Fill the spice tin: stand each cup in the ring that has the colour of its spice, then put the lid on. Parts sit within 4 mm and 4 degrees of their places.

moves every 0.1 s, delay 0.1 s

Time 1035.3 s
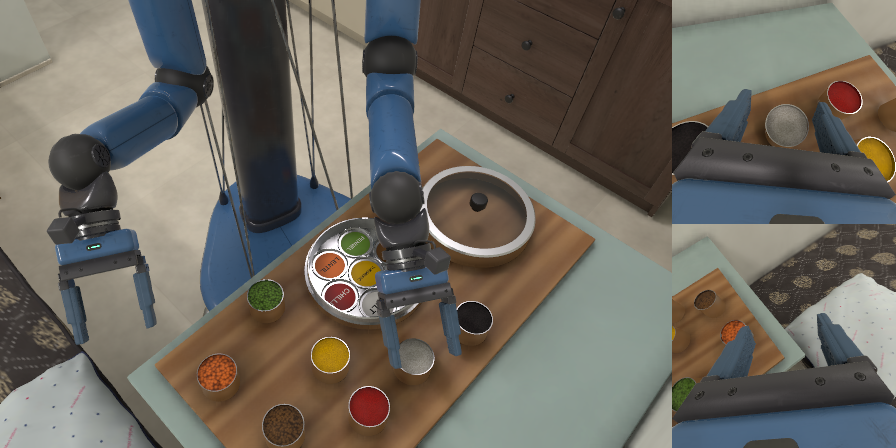C553 R427675336522559422404500472078e431666455 L532691335518558421403500478070e523659461

hold
hold
hold
hold
L500492500
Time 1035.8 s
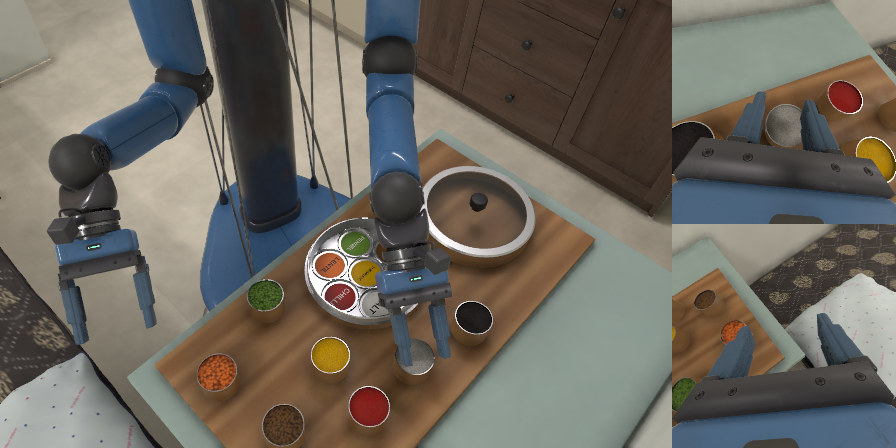C553 R427675336522559422404500472078e431666455 L532691335518558421403500478045e523659461

L500484501500500500533
L499478504
L498478507
L498489508
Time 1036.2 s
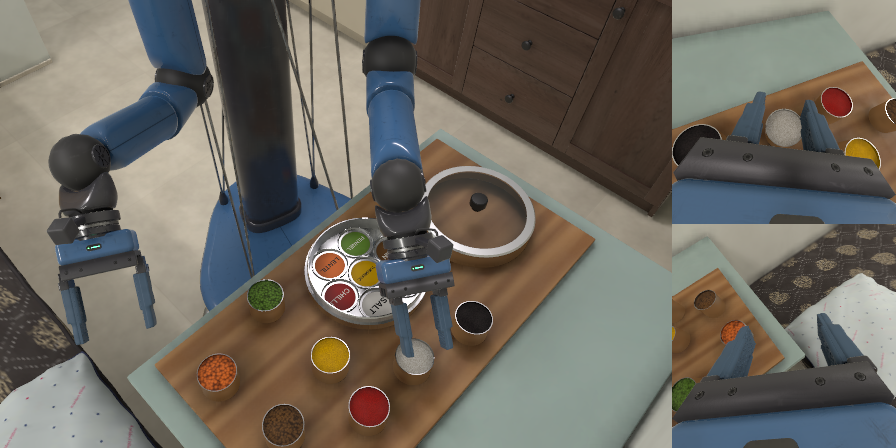C553 R427675336522559422404500472078e431666455 L532684336518558420403500478050e523659462

L499501506
L500504503
hold
hold
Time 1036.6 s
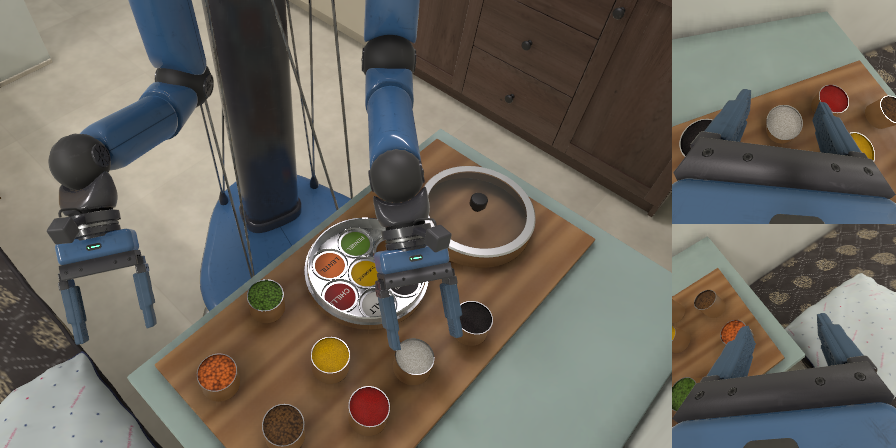C553 R427675336522559422404500472078e431666455 L531683338518558421403500478078e523660464

hold
L500506498
L501513495
L502514494
L501512494
